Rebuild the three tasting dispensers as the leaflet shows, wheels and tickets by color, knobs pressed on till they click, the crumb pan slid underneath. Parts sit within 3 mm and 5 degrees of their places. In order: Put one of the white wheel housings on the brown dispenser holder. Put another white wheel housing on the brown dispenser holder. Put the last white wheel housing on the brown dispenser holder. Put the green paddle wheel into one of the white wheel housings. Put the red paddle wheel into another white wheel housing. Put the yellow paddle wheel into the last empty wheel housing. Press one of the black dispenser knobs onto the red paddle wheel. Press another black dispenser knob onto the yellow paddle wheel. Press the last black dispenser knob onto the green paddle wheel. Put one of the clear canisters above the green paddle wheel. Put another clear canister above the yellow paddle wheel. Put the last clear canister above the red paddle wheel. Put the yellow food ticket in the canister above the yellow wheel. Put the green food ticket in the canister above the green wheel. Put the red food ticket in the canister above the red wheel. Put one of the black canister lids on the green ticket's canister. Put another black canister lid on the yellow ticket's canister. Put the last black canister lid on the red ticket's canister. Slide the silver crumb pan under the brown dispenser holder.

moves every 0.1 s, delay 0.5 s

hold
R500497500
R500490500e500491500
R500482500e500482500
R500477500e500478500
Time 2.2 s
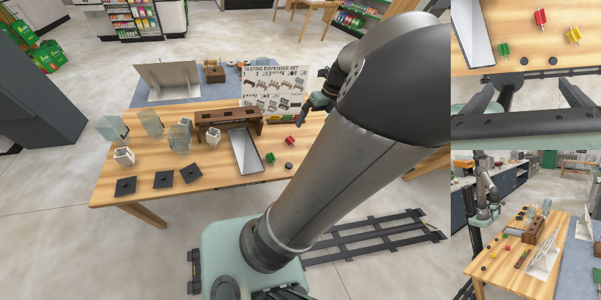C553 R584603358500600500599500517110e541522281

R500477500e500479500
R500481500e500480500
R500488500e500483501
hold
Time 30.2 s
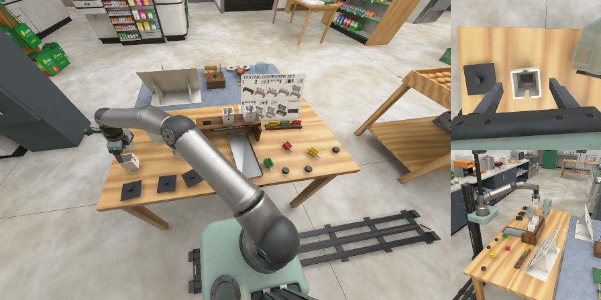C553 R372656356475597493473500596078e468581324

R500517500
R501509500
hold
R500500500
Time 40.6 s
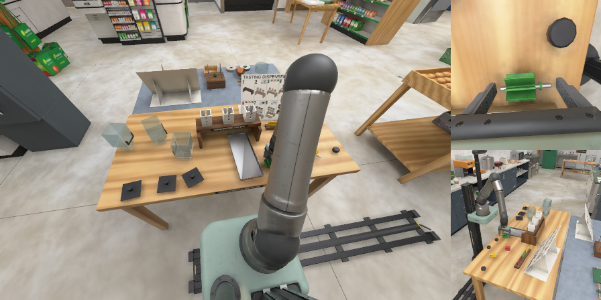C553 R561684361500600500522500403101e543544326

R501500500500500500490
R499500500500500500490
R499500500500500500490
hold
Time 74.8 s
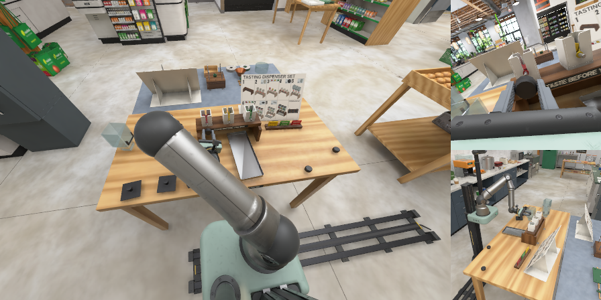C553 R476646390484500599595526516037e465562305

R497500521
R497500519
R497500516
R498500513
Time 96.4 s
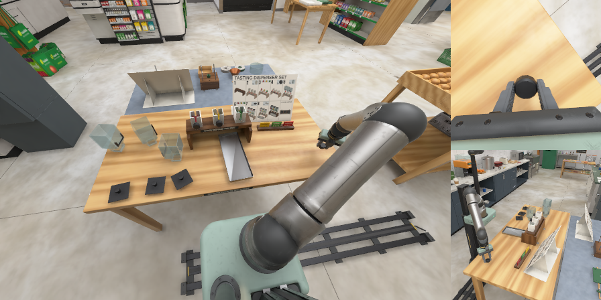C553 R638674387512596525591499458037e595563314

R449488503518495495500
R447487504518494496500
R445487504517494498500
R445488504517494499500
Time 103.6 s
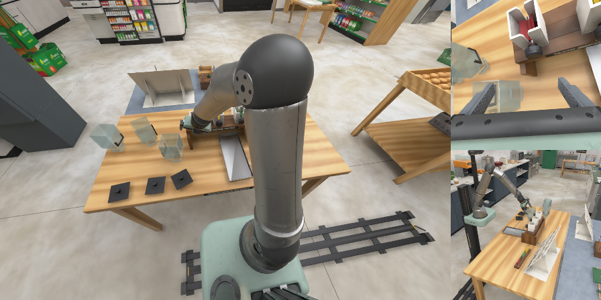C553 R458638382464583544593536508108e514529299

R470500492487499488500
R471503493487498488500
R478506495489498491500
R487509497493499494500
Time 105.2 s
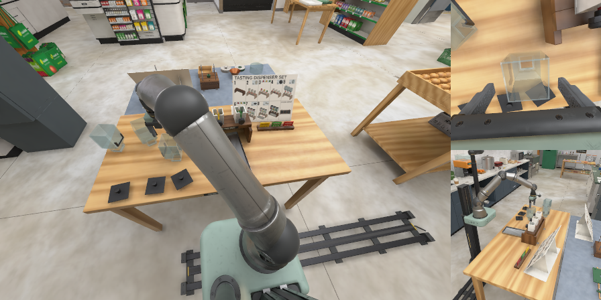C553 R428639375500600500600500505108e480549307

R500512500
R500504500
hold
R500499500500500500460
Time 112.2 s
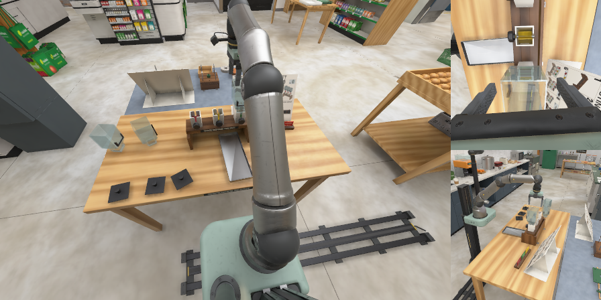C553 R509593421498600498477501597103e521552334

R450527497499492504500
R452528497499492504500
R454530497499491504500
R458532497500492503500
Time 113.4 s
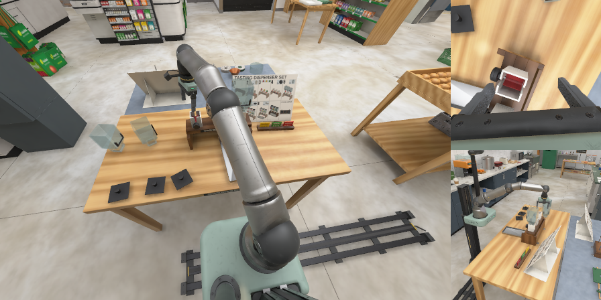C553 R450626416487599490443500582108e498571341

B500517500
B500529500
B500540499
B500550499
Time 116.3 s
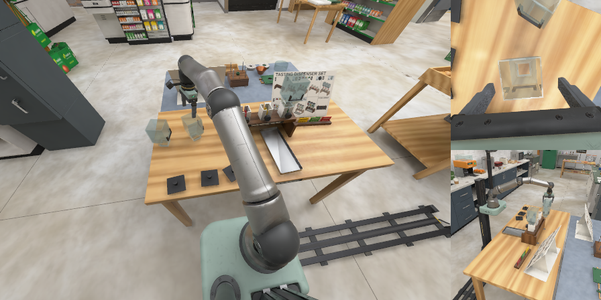C553 R449636416486598490443500582108e498571341

R504516493500501500500
R503520495
R501522498
R500522500
R500518500
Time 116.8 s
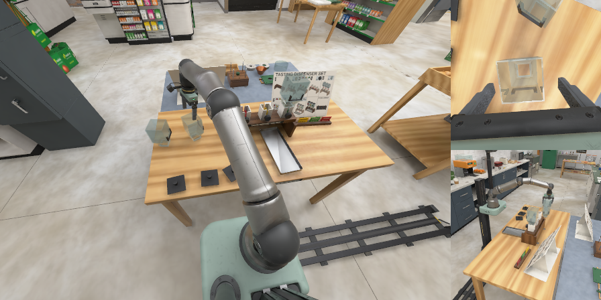C553 R449639416486599490442500582108e498572341

R500510500
hold
hold
R500500500500500500460
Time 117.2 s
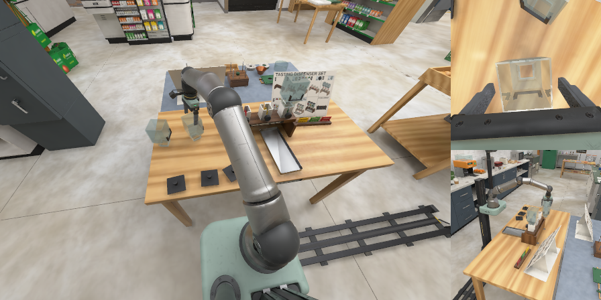C553 R450646414486598490443500582108e499570341

R500500500500500500460
R500500500500500500460
R500500501500500500490
R500500501500500500490
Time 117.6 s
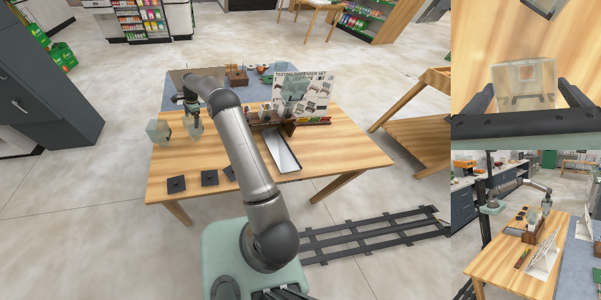C553 R450652414486598490443500582108e499572341

R500500500500500500490
hold
hold
hold
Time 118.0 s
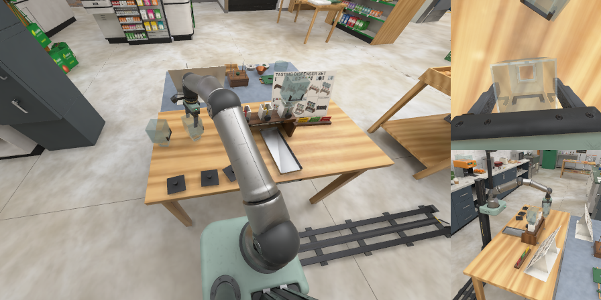C553 R450652414486598490443500582090e499572341

hold
R501489500500503500500
R504476499500507499500
R510465498500513498500
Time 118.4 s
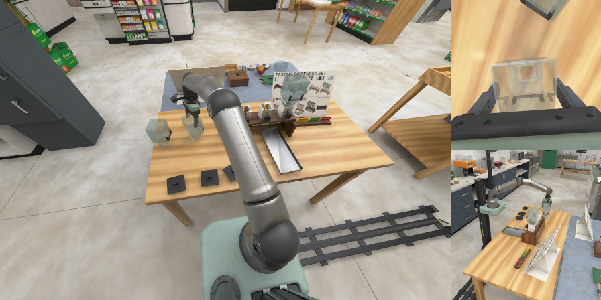C553 R450652414486598490443500582090e499572342

R516461497500517498500
R522462496500518498500
R526464495500518497500
R528466496500519497500
R530467496500519498500
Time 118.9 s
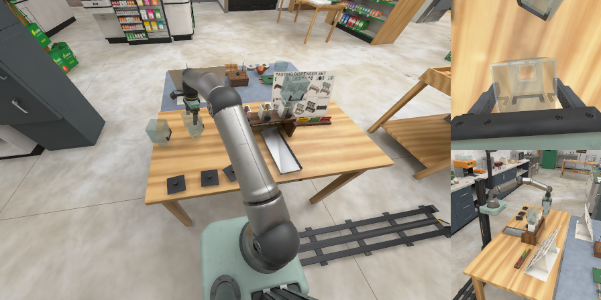C553 R452645413486599491450501586090e499569340

R532469497500518499500
R534471498500518498500
R534473498500519498500
R535473499501519499500
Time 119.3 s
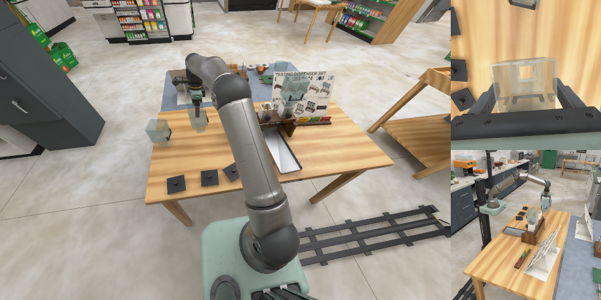C553 R462629412488599495476502597090e504557333

R537475500501518499500e509486486
R538476501501518499500
R537478502501519499500
R539479502501519499500
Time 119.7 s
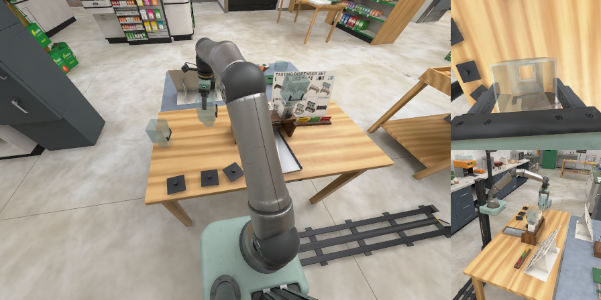C553 R476616410489599499505502600090e509548326

R540481504501518499500
R541483505501518500500
R541484506501519500500
R542485507501519500500
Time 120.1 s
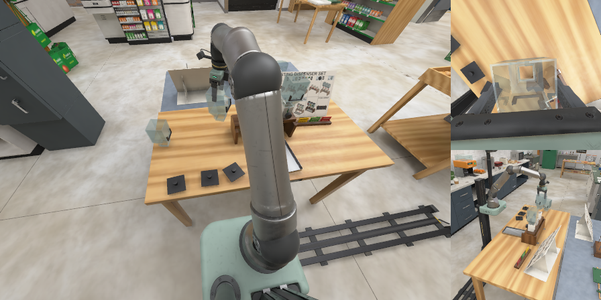C553 R492605411491600503533500594090e514541321

R541488509501519500500
R542490510502518501500
R542492511502518501500
R542494512502519501500
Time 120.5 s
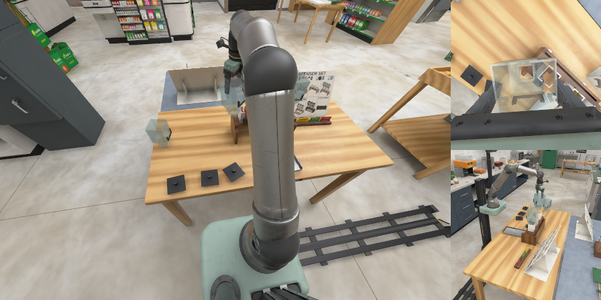C553 R510597413493599507559499581090e520538318

R541498514501519501500
R542501515502518501500
R540505516502518501500
R536509516502518501500
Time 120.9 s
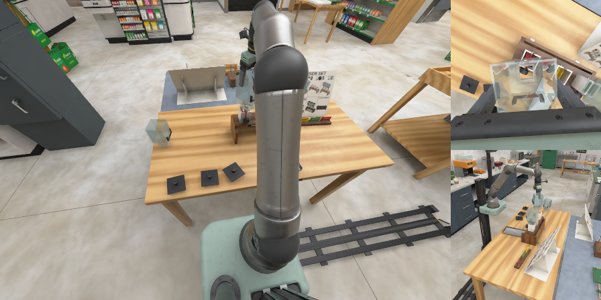C553 R529592417494599511580498560090e525539320

R526513513502514501500
R516513508501510501500
R507507503
hold
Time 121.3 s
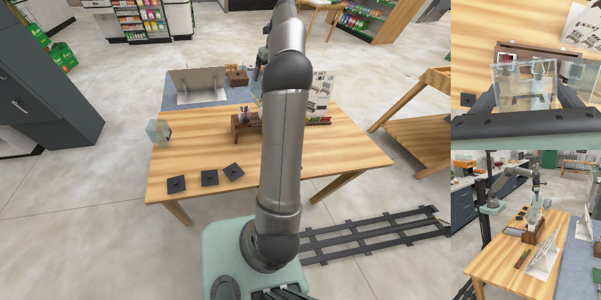C553 R545592422496599514592498538090e531543325

hold
hold
R499505501
R499511500501500500500
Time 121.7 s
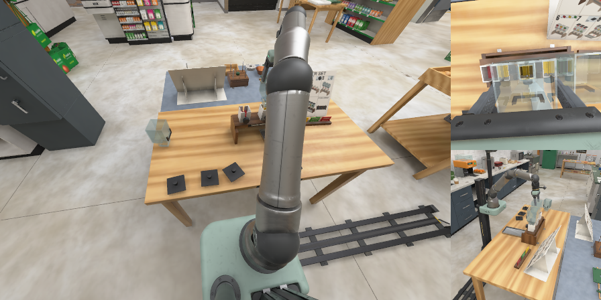C553 R557597428498598517599500516090e535548331

R499514500
R500513500
R500509501
R500503500
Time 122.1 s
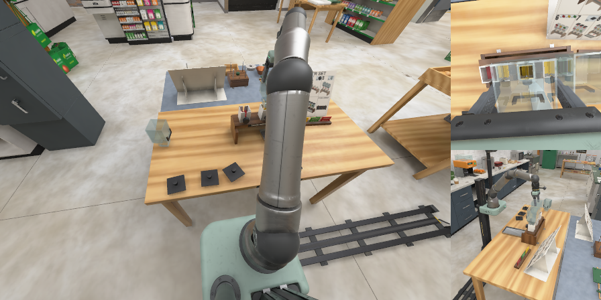C553 R558598428498598517599499516090e535548331

hold
hold
R500501500500500500510
hold
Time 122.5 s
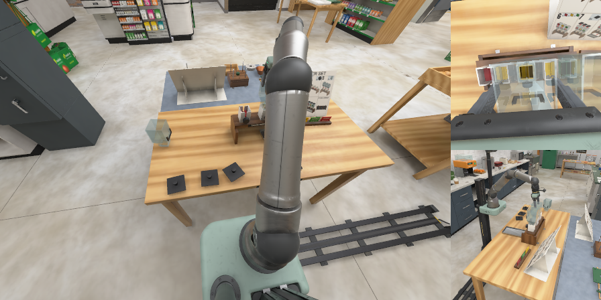C553 R557604428498598518599499516090e535547331

hold
hold
hold
hold
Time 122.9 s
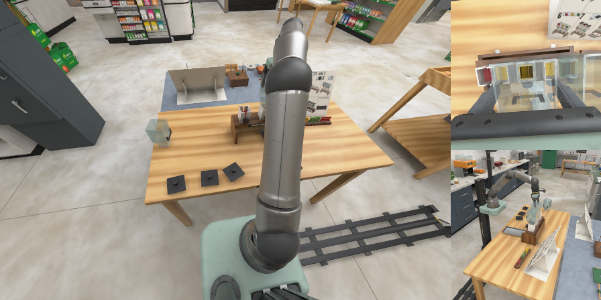C553 R557604428498598518599499516090e535547331

R500486500
R499473500
R496468499499498500500
R489470498499495500500
R474478496499492501500
R459486493499489501500e483493493
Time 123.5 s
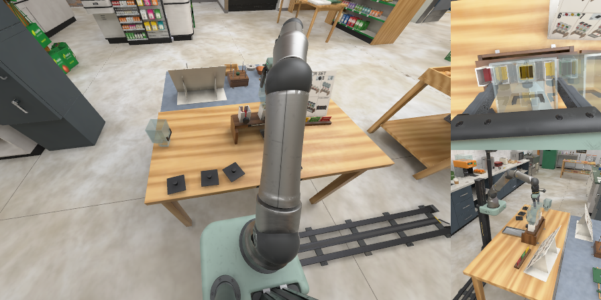C553 R557604428498598518599499516100e535547331

R450496492499487501500e478491489
R446503491499487501503
R447507490500487501500
R446510491500487501500
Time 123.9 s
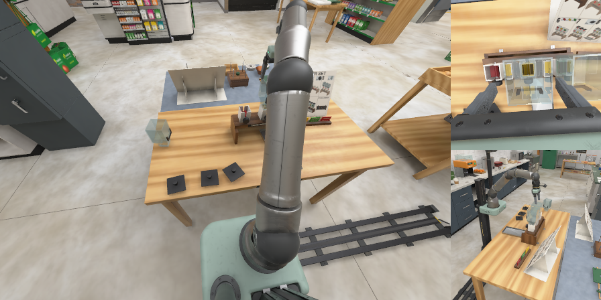C553 R555592428497598517598500520100e535548331

R446512491499487501500
R447513491499487502503
R447514491500487502500
R447515490500487502500
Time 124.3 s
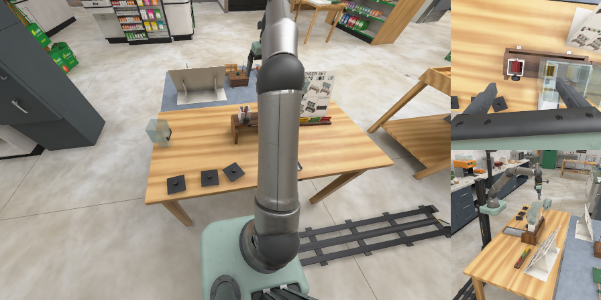C553 R535589424493599515593501537103e527544327

R448517491500487502500
R449517491501487502503
R448517491501487502500
R448517491501487502500
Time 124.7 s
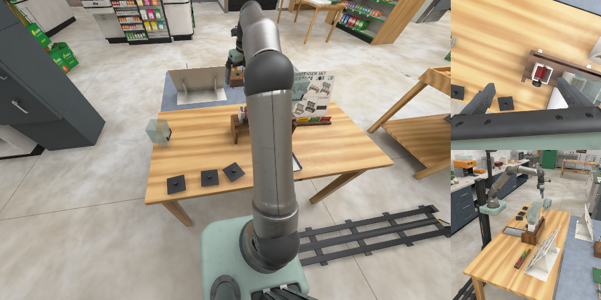C553 R511594420488598512583503555106e520541322

R448518492501487502500
R449518491501487502500
R449519491501487502500e479511503
R449519491502488502500
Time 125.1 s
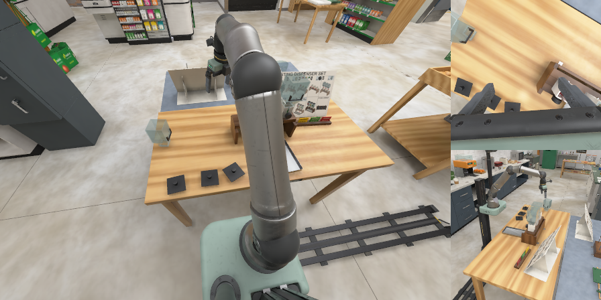C553 R488601416483598510570505571109e514542321

R448520491502488502500
R449520491502487503500
R450521492502487503500
R450521491502487503500
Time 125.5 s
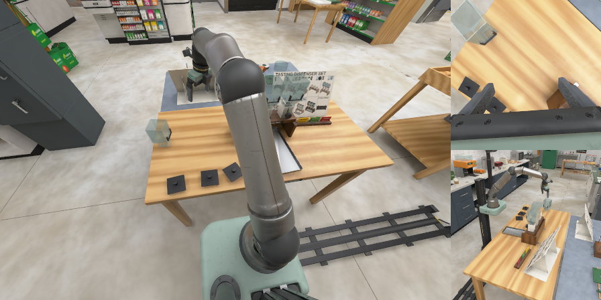C553 R464609412479597508554505584109e506545322

R450522492502487503500
R451523492502488503500
R452525492503488503500
R455525492503488503500
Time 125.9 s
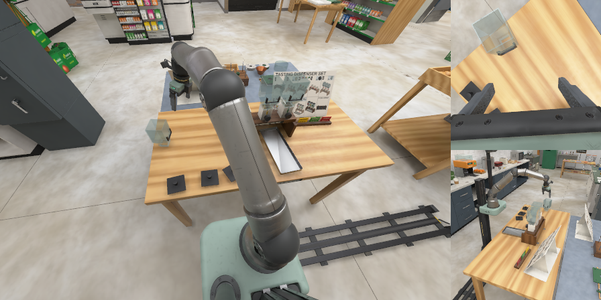C553 R441618408474596505537505593109e497551324

R466523494502491502500
R478519496501494502500
R490510498501496502500
hold
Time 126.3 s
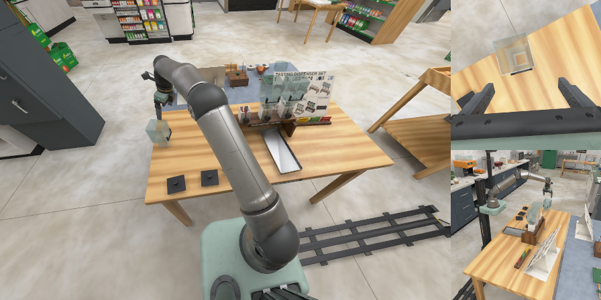C553 R422626404470595503520503598109e488561328

R500500500
R500500500
R500502500
R501509500
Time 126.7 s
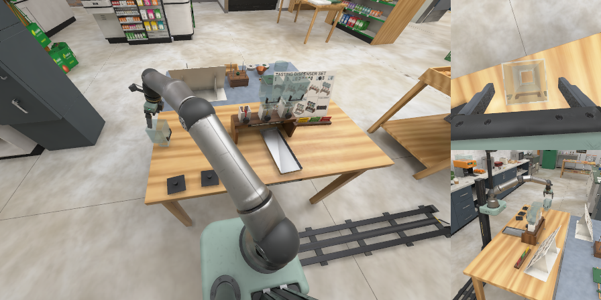C553 R404638401467594501503500600109e481572331

R501518499
R500522500
R500522500
R500520500
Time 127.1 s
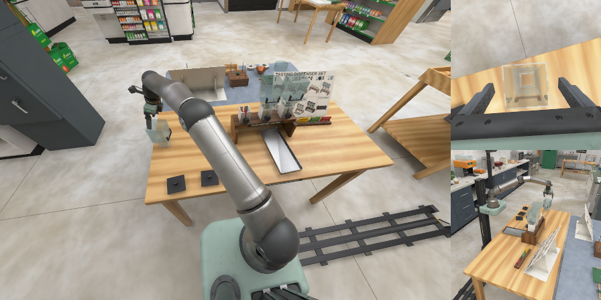C553 R403639401466594501502500600109e480572331

R500517500
R500509500
hold
hold
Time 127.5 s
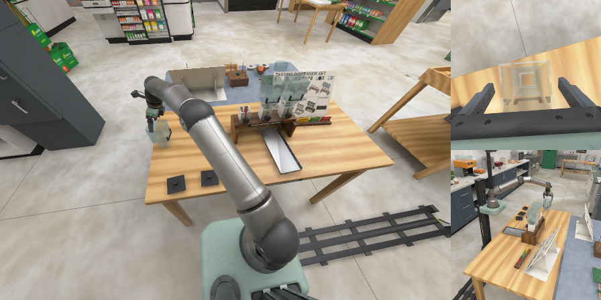C553 R403644400466594501502500600109e480574331

R500500500500501500460
R500500500500501500460
R500500500500500500460
R500500500500500499490
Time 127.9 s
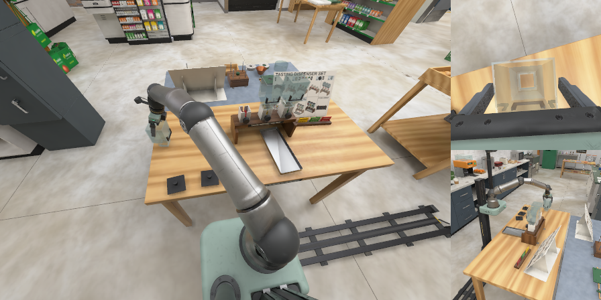C553 R403652400466594501502500600109e480576332

R500500500500500500490
R500500500500500500490
hold
R500500500
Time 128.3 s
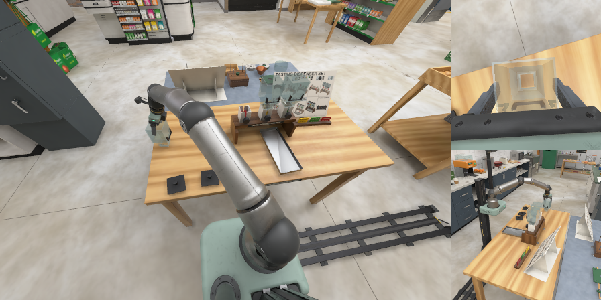C553 R403652401466594501503500600089e480576332

hold
hold
hold
R502487500500502499500
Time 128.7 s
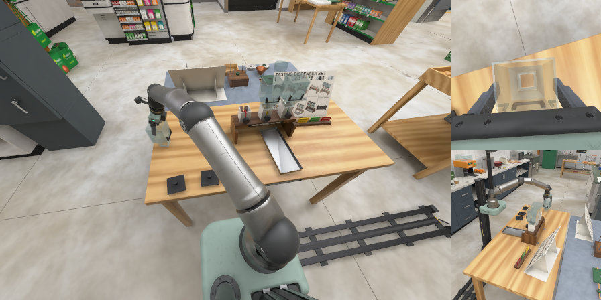C553 R403652401466594501503500600090e480576332

R506473501499506499500
R517463503499510498500
R529461506499513498500
R538462507499514498500e515467486
R543466508499515497500
R545471508499515497500
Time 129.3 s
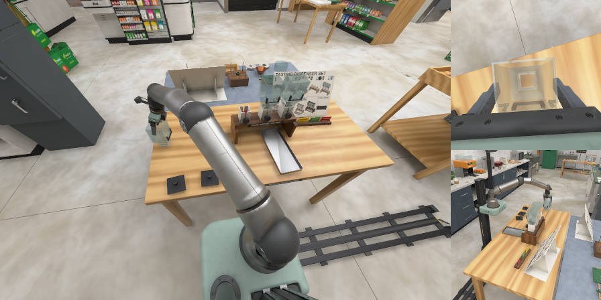C553 R404651400467594501504500600090e480575332

R547474509500515498500
R548475509500515499500
R548476509500515499500
R550478509500515498500
